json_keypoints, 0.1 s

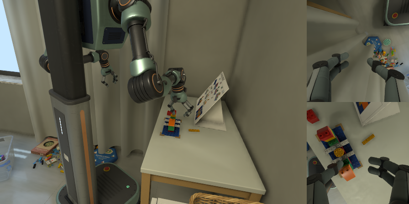R 320 -352 117, 23 -11 -97, 11 -99 13, 57, tips 0 -44 143, 12 30 132, -12 29 131. L 332 277 135, 34 9 -94, -94 13 -33, 43, tips 0 31 145, 12 -30 147, -12 -30 147. Base. Camera -470 -796 569, 71 58 -40, 65 -76 6
{"right": {"points": [291.6, -339.6, 233.1, 315.6, -314.6, 112.0, 323.8, -390.0, 122.2], "thumb": [0.0, -43.8, 143.5], "index": [11.5, 30.2, 131.7], "middle": [-11.5, 29.4, 131.3]}, "left": {"points": [291.1, 266.5, 247.3, 302.4, 281.3, 124.6, 361.7, 273.2, 145.4], "thumb": [0.0, 31.0, 145.3], "index": [11.5, -29.5, 146.5], "middle": [-11.5, -29.6, 146.5]}, "base": [0.0, 0.0, 0.000]}

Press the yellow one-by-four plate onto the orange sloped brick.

{"right": {"points": [300.0, -346.2, 229.2, 334.5, -332.9, 111.3, 332.4, -391.4, 118.8], "thumb": [0.0, -32.8, 131.3], "index": [11.5, 22.2, 130.5], "middle": [-11.5, 22.2, 130.7]}, "left": {"points": [291.3, 266.7, 247.0, 302.7, 281.3, 124.3, 362.0, 273.3, 145.3], "thumb": [0.0, 30.6, 145.2], "index": [11.5, -29.5, 146.4], "middle": [-11.5, -29.6, 146.4]}, "base": [0.1, 0.0, 0.000]}
